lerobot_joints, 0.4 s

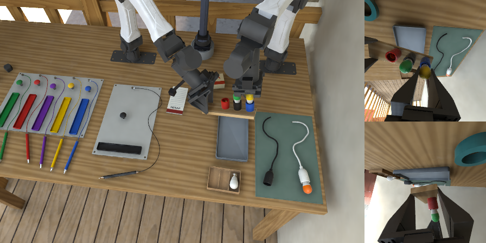R joints 48 7 121 0 77 -29, 347 48 77, 34 73 -60, -94 23 -26, 53. L joints 29 6 87 75 106 20, 343 182 160, 30 15 -94, 9 98 19, 25. Camera 913 58 897, -51 -9 -85, -13 99 -3
{"right_j1.pos": 48.1, "right_j2.pos": 6.9, "right_j3.pos": 121.3, "right_j4.pos": -0.2, "right_j5.pos": 76.6, "right_j6.pos": -29.0, "right_grip.pos": 71, "left_j1.pos": 28.7, "left_j2.pos": 6.4, "left_j3.pos": 87.5, "left_j4.pos": 74.9, "left_j5.pos": 106.0, "left_j6.pos": 20.4, "left_grip.pos": 34}

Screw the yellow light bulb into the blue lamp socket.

{"right_j1.pos": 48.1, "right_j2.pos": 6.9, "right_j3.pos": 121.3, "right_j4.pos": -0.2, "right_j5.pos": 76.8, "right_j6.pos": -29.0, "right_grip.pos": 57, "left_j1.pos": 34.9, "left_j2.pos": 7.1, "left_j3.pos": 89.0, "left_j4.pos": 74.8, "left_j5.pos": 107.2, "left_j6.pos": -24.3, "left_grip.pos": 32}
